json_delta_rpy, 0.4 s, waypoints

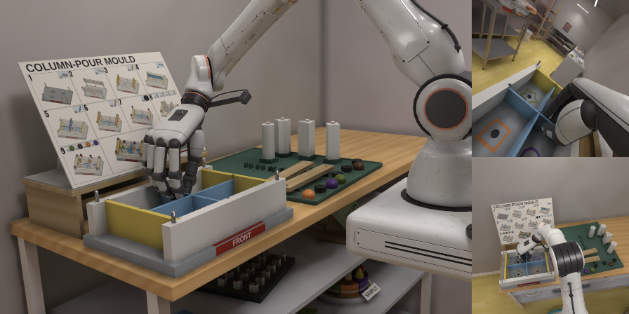R 567 200 86, -3 10 -99, -10 99 10, 7, tips 21 51 176, 29 80 178, 5 79 177, -18 76 173, -39 77 155. Base. Camera -218 1007 426, 60 -77 -23, -79 -61 -4

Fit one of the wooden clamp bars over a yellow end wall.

{"arm": {"position": {"x": 0.0, "y": -0.2, "z": 0.0}, "grip": 0.09, "thumb": {"thumb_x": 0.0, "thumb_y": -1.0, "thumb_z": 0.0}, "index": {"index_x": 0.0, "index_y": 3.3, "index_z": -0.6}, "middle": {"middle_x": 0.0, "middle_y": 4.9, "middle_z": 0.3}, "ring": {"ring_x": 0.0, "ring_y": 8.3, "ring_z": -0.1}, "little": {"little_x": 0.0, "little_y": 10.4, "little_z": 0.0}}, "base": {"forward": 0.2, "left": 0.2, "turn_left": 0.0}}
